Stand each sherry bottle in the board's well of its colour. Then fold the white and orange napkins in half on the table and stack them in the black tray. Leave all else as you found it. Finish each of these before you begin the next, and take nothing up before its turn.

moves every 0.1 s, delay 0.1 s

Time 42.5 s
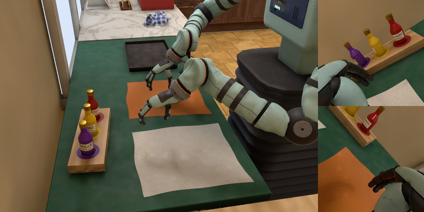C534 R498640490499600500401500487061t512503605i518576605m504576605e546590564 L494631428483597515593510535062t513498604i517423605m503423605e584609389

L520513515491511493500
L519512514492510494500
L513506509495507495500
L505501503
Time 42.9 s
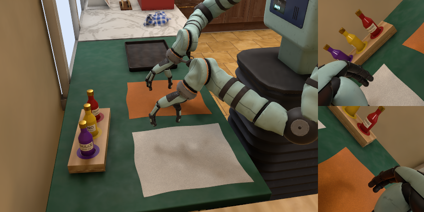C534 R498639490500600500401500487061t512503605i518576605m504576605e546590564 L504639435497600501599502515062t513498604i517423605m503423605e584609390

hold
hold
hold
hold
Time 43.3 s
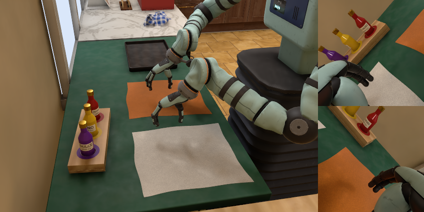C534 R498639490500600500401500487061t512503605i518576605m504576605e546590564 L505639436500600500599500513062t513498604i517423605m503423605e584609391

B500498500
B498488500
B494473500
B491459500
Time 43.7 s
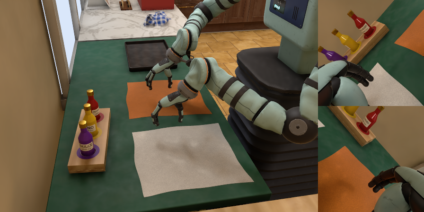C534 R498639492500600501401500487061t512503605i518576605m504576605e546590566 L505640438500600501599500513062t513498604i517423605m503423605e584609393

B489451500
B489448499
B490452499
B491461500
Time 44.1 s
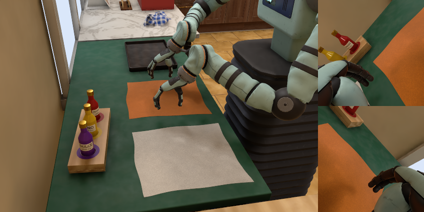C534 R499639517500600500401500488061t512503605i518576605m504576605e547590587 L506639462500600500599500513062t513498604i517423605m503423605e585610414

B494474500
hold
hold
hold
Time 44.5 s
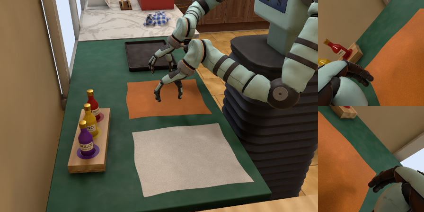C534 R500639525500600500401500488061t512503605i518576605m504576605e547590598 L506639471500600500599500513062t513498604i517423605m503423605e586609425

hold
hold
hold
hold
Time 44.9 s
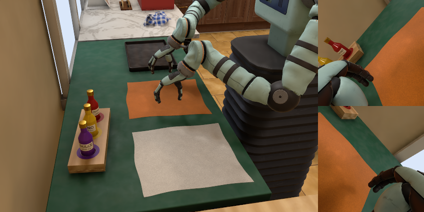C534 R499639525500600500401500488061t512503605i518576605m504576605e547590598 L506639470500600500599500513062t513498604i517423605m503423605e585609425

hold
hold
R501507498 L501507498
R501516500 L501516499
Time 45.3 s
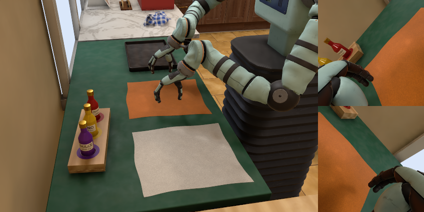C534 R499640525500600500401500488061t512503605i518576605m504576605e547590598 L506640470500600500599500513062t513498604i517423605m503423605e585609425

R501521500 L501521500
R501522500 L501522500
R501519500 L501519499
R501515499 L501515499
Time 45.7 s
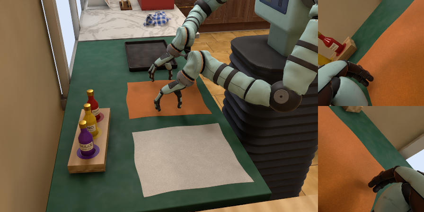C534 R499649525500600500401500488061t512503605i518576605m504576605e549593597 L506650470500600500599500513062t513498604i517423605m503423605e586610425

R501508499 L501508499
Rm500501500
hold
Rt501499499
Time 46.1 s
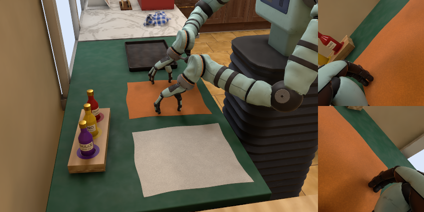C534 R499652525499600500401499488061t512503605i518576605m503577605e550594596 L506652470499600500599501513062t513498604i517423605m503423605e587610425

hold
R501503500
Rt501503500i500498500m500497501 L501504499t500497500i500503500m500503501
Rt501507501i500495500m500495501 Lt500494500i500505500m500506501
hold
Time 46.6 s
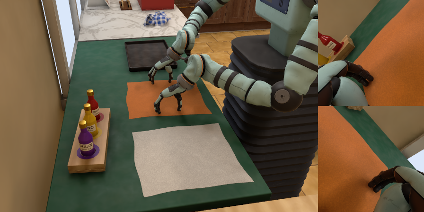C534 R499652525499600500401499488061t512502604i518576605m503576605e550594596 L506652470499600500599501513062t513498604i517423605m503423605e587610425

Ri500495500m500495501 Li500505500
Rt501501500i500495500m500499500 Lt500498500i500505500m500501500
Ri500495500 Li500505500
Ri500495500 Li500505500
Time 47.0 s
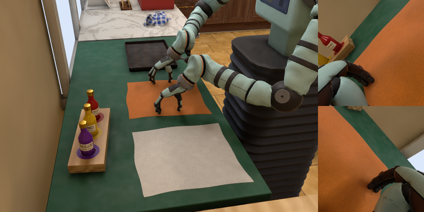C534 R499652525499600500401499487058t512503604i518571605m503576605e550594596 L506652470499600500599501513059t513498604i517428605m503423605e587610425

hold
Ri500495500
Li500505500m500500501
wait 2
Rt501503500i500499500 Lt500491501m500503501
Rt501519500i500490499m500494500 Lt501474499i500515499m500508500
Rt503534495i500480496m500489499 Lt503460493i500524496m500514499
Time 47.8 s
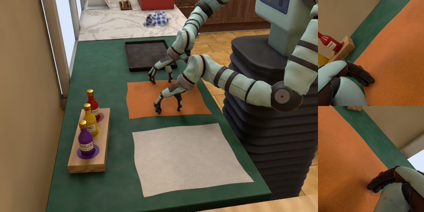C534 R499652524499600500401499488058t512502604i518570605m503576605e550594596 L506652470499600500599501513058t513498604i517430605m503424605e587610425

Rt504544489i499472493m500484498 Lt503456489i500525494m500516498
Rt504543487i499477493m500485497 Lt504458486i500519493m501515497
Rt504531486i499482494m500485497 Lt504469486i499516494m501515497
Rt502518492i500486496m501485498 Lt502482491i499514495m500515498
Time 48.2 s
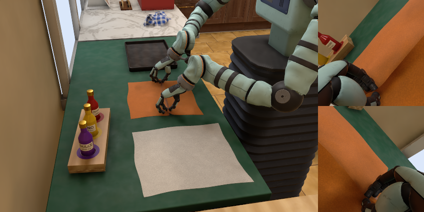C534 R500652525499600500401499488008t514535599i517547600m503564603e550594596 L506652470500600500599500513007t514464599i518452601m503437603e587610425

Ri500484495 Li499515495m500512499
Rt503519491i501482493m501489499 Lt504482490i501517493m500509499
Rt503520489i498480491m500490498 Lt504480489i502520492m500506499
Rt503520489i495480491m500488497 Lt505479488i502521491m500506499
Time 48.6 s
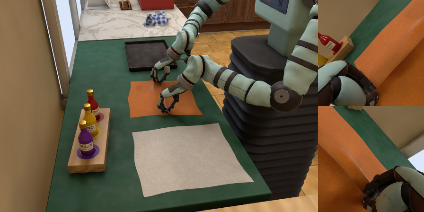C534 R499652524499600500401499487000t514539599i520547603m504554603e550594596 L506652470499600500599501513000t512462599i514452603m504451601e587610425

Rt504521488i497479489m500488496 Lt505478488i501522491m500506499
R503499501t504518491i497481491m500489497 L502499500t504481490i501520492
R504492501t503514494i498483493m500491498 L504492502500501499500t502485493i499518493m500504499
R505483502t503511496i498485494e497494505 L505484502t502487495i499517494m500503500e500499498
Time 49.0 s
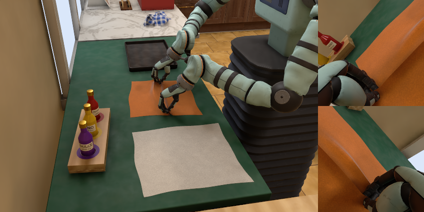C534 R499651524500600500401500487000t512539600i519546604m504552604e550594596 L506651470500600500599500513000t513462600i517452604m503453602e587610425

R506479502t503511496 L506479501t502488495i499515494e499499498
R505482500t504510496i500486494 L505482501t501489496
R503490499i497487495m499495499 L503491500i501515494
R501496500500500499500t502509497i496488496 Lt503489496i503514495
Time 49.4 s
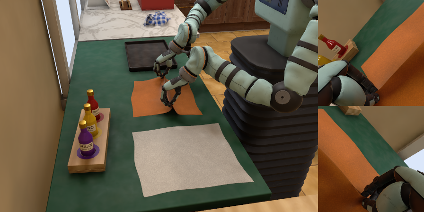C534 R501644525500600500401500488000t513537601i520545605m504549604e549592598 L508644471500600500599500512000t511463601i514453605m503453604e587610424

Rt502509497m500496499 Lt503490496
Lt501490496
Rt503511496m500496498 L501498500i497512495
hold
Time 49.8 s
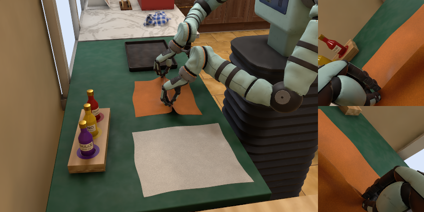C534 R501644525501600500401501488000t511536602i517545606m504548604e549592598 L508644471500600500599500512000t514463602i520454605m503454603e587610424

hold
Lt501490496
R501497500 L501497499
R504486500 L504486500500500499500
R507473501500500499500i499487495 L507473501500500498500
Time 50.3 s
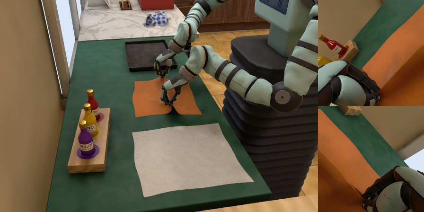C534 R501644525501600500401501488000t511536602i517545606m503547604e549592598 L508644471500600500599500512000t513463602i518454606m503454603e587610425

R509464501500500498500 L509464501500500498500
R510460501500500497500t504510496e491488504 L510460501500500497500
R511458501501500497500e489487503 L511459501500500497500e492499513
R510458501501501497500e488487501 L510458501499500497500e485495508
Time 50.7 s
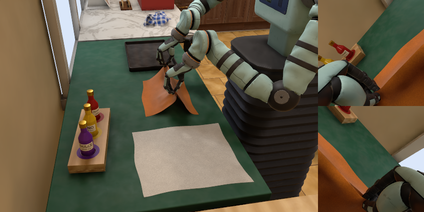C534 R505630525503600500401503488000t510536602i516545606m503547604e547589600 L511630471503600501599497512000t513463602i518454606m503454603e587611429

R507458500501500496500t504511496 L507458501500500496500e479492508
R502462500501500495500 L502461500500500494500e475489510
R489479498501500492500 L488479499500500492500e469483502
R475499497501500489500 L474500498501500490500e466477490
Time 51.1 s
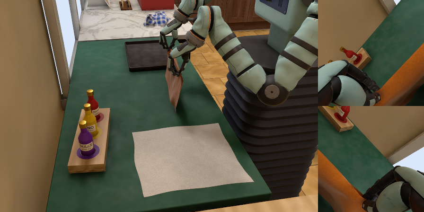C534 R507613526508600501401508488000t510536602i516545606m503547604e541582600 L514613472509600501599491512000t513463602i518454606m503454603e579608433

R469513496501500489500 L469513496501500489500e471479490
R469518495501500491500 L470518495501500490500
R472520496501500493500 L472520495501500493500
R474521497501500494500 L473521496501500495500
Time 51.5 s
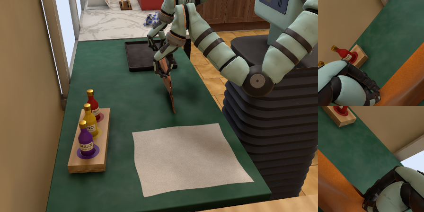C534 R495617524524597503404524488000t510536602i516545606m503547604e536580594 L502617471525597502596475512000t513463602i518454606m503454603e567600430

R476521497 L476521496501500497500
R478520497500500499500 L478521496
R481520498500500501500 L480520497
R482520498500500503500 L482520497500499502500
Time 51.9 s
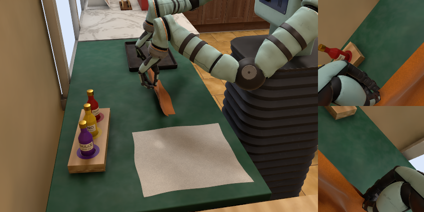C534 R485626523531595504406531488000t510536602i516545606m503547604e534582587 L491626469531595503594469511000t513463602i518454606m503454603e561595431

R483520498499500504500 L483520497500499504500
R484520498499500505500 L484521497500500505500
R485521498500500505500 L485520497499500506500
R485521498500500505500 L485520496499500506500
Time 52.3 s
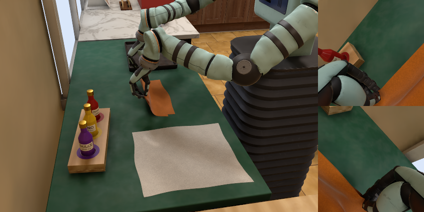C534 R476635522527596503405527488000t510536602i516545606m503547604e534585582 L483635468528596503595472512000t513463602i518454606m503454603e558592433

R485520498499500506500 L484521497500500506500
R485520498499500506500 L484521498500500505500
R486520498500500505500 L486520497500500505500
R487517499500500504500 L488517497500500505500
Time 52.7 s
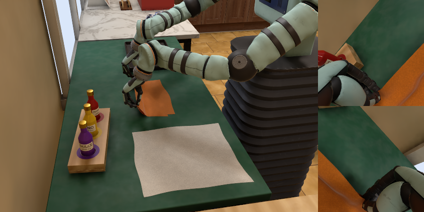C534 R469645521521598502403521488000t510536602i516545606m503547604e534587577 L476645467522598502597478512000t513463602i518454606m503454603e555590436

R493509499500500503500 L493509498
L498502498499500502500
R501499500
hold
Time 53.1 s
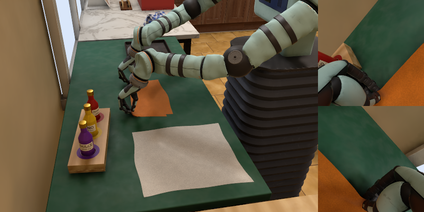C534 R465650520518598502402518488000t510536602i516545606m503547604e533587573 L472650467518598502598482512000t513463602i518454606m503454603e554589438

hold
hold
R501499500 L501499499
L502500499
R501499500 L502499499
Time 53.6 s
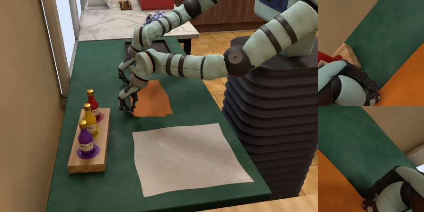C534 R465650520517598502402517488000t510536602i516545606m503547604e534587573 L472650467518598502598482512000t513463602i518454606m503454603e554589438

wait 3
Rt504508497i501489495m501498499 Lt501493497i499510496m501500500
Rt503496501i502501499m501506501 Lt500505501i499499499m500493501
Rt503483502i501516500m500515501 Lt500518502i500486500m500485502
Rt502478502i500518500m500516501 Lt500522502i500482500m500483501
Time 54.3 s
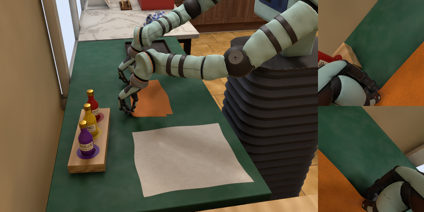C534 R465650520517598502402517488000t511536602i518545606m504548604e534587573 L472650467518598502598482512000t513464602i518454606m504452604e554589438

Rt501480501i500518499m500513500 Lt500520502i500482500
Rt500489500i500509499m500506500 Lt500511501i500491500
Rt500496500 Lt500504500
hold
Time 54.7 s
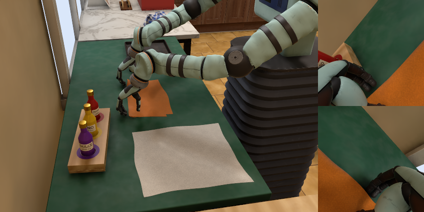C534 R465650520517598502402517488036t513515604i518564605m504564605e534587573 L472650466518598502598482512037t513485605i518436605m503436605e554589438

hold
hold
R501494500499500502500 L502494499500500502500
R502487500499500505500 L502487500500500505500
R503482500499500507500 L502481500500500507500
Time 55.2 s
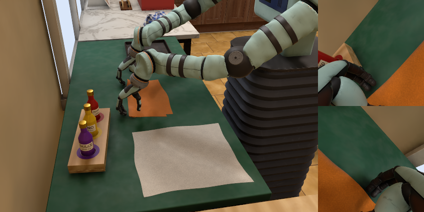C534 R465650520517599502402517488038t513514604i518564605m504564605e534587574 L472650466517599502598483512038t513486604i518435605m504435605e555589437

R503480500499500508500 L503479500499500508500
R502479500499500508500 L503480500499500508500
R502481500499500507500 L502482500500500508500
R502487500499500505500 L501486500500500505500
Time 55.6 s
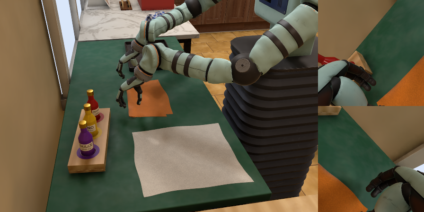C534 R465641521504600500401504488038t513514604i518564605m504564605e535588579 L472641466505600500599495512038t513486604i518435605m504435605e558593432

R501493500 L501493500500500502500
hold
hold
hold
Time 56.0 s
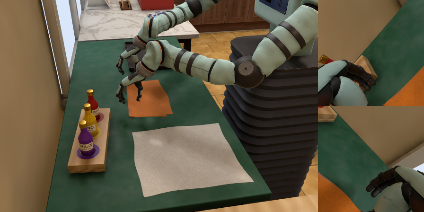C534 R465638521500600499401500488038t513514604i518565605m504564605e536588581 L472638466500600500599500512038t513486604i518435605m504435605e560593431

L515502501499499502500t500501500i500499500m500499500e509507493
L529505502499499505500
L535507502499498506500
L537510502499498506500t500501500
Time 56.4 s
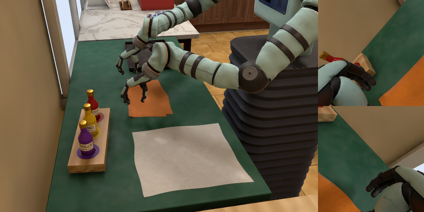C534 R465638521500600499401500488038t513514604i518565605m504564605e536588581 L478640467497600499599503513039t513486604i518435605m504435605e565597428

L529512502499498504500
L519514501500499503500
L509516501
L504516500
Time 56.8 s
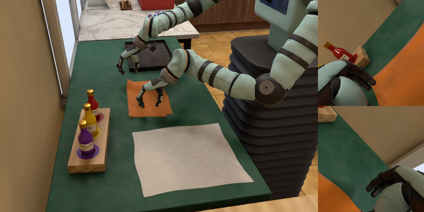C534 R465638520500600499401500488038t513514604i518565605m504564605e536588581 L489644468490599498598510516040t513487604i518434605m504434605e576605425

L505512501
L508507503
L510502505
L512501506e505502501
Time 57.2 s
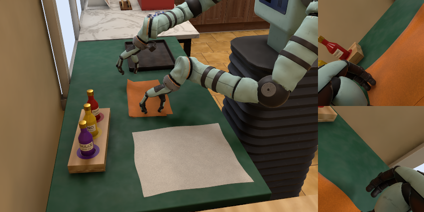C534 R465638520500600499401500488038t513514604i518565605m504564605e536588581 L491651468489599498598511516038t512485604i518434605m504434605e578606426

L513500506t501504501e505502500
L512497505t501505501
L507487503t501506501
L503476501
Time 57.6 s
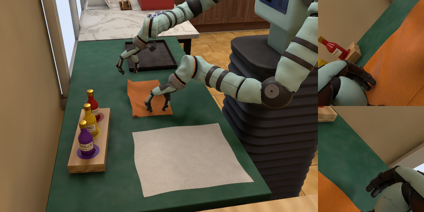C534 R465638520500600499401500488038t513514604i518565605m504564605e536588581 L496651470489599498598511516037t512484604i518434605m504434605e581607426

L501471500t500501500
L501473500t500499500
L501484500
L501494500
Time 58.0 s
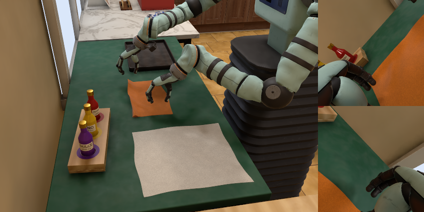C534 R465638520500600499401500488038t513514604i518565605m504564605e536588581 L497640471489599499598511516042t513488605i518434605m504434605e581608426

hold
hold
hold
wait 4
R512499494500499501500t500495500i500505500m500506500 L507499491500499499500t500505500i500494500m500494501
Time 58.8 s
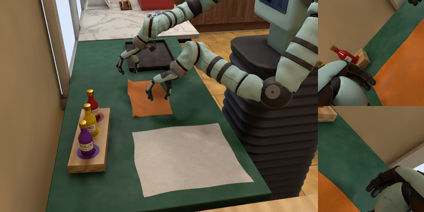C534 R465638520500600499401500488038t513514604i518565605m504564605e536588581 L497639471489599498598511516041t513488605i518434605m504434605e581608427

R524499488t500489500i500511500m500511500 L514499481500499498500t500510500i500489500m500489501e510501485
R535499483501499500500t500489500i500511500m500511500 L520498472500499497500m500490500e516500478
R541499479501498500500t500492500m500508500 L524499466501499495500e521500475
R543500478500498500500 L525499464501499495500e522499475
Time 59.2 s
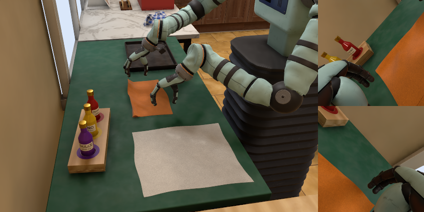C534 R474639516499600500401499487055t513506605i518573605m503573605e539591582 L502639464492600498598508517057t513495605i518425606m503426606e586608421

R543501478500498500500 L524499466500499496500e522497476
R542500479500498499500 L519499473500499496500
R540500479500498499500 L514499480
R533500483501498500500e510511491 L508499489500500498500
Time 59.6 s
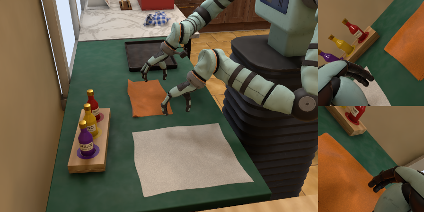C534 R493639507499600500401499484062t513502605i518576605m503577605e546598580 L512639450499600500598502518061t513497605i518424605m503424605e595607411

R525499488e506507493
R514499494e504504496
hold
R501499500
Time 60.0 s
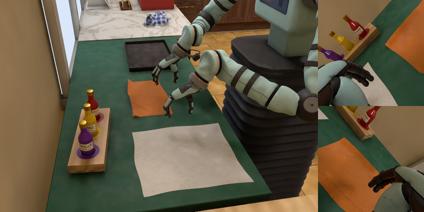C534 R504639501499600500402499482062t513502605i518576605m503577605e550602577 L514639447500600500598500518061t513498605i518424605m503424605e597607409

hold
hold
B500507500
B500519500
B501532500
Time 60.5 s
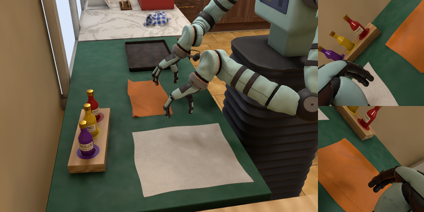C534 R504639501499600500402499482062t513502605i518576605m503577605e550602575 L514639447500600499598500518061t513498605i518424605m503424605e597607408

B502543501
B501552501
B501558501
B502561501
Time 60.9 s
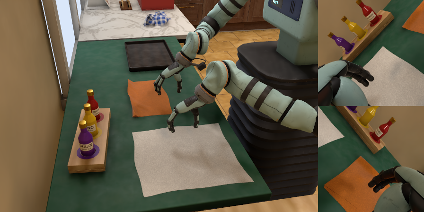C534 R506639482499600500402500482062t513502605i518576605m503577605e552602557 L517639428500600500598500519061t513498605i518424605m503424605e600606390

B502561501
B501557501
B501551501
B501542501
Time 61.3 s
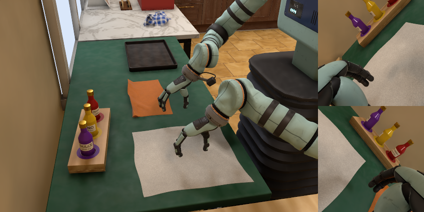C534 R510639455499600501402499481062t513502605i518576605m503577605e556602532 L521639401500600500598500519061t513498605i518424605m503424605e604607364

B501530500
B501517500
hold
hold
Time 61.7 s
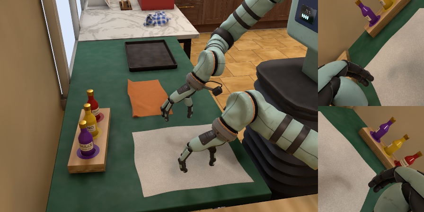C534 R512639441499600501402499481062t513502605i518576605m503577605e558602518 L523639387500600500598500519061t513498605i518424605m503424605e606607351

hold
hold
hold
hold
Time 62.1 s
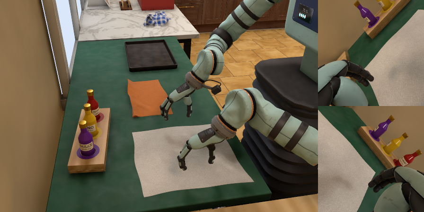C534 R512639442499600500402499481062t513502605i518576605m503577605e558602518 L523639389500600500598500519061t513498605i518424605m503424605e606607350

hold
hold
hold
R501507501 L501507500
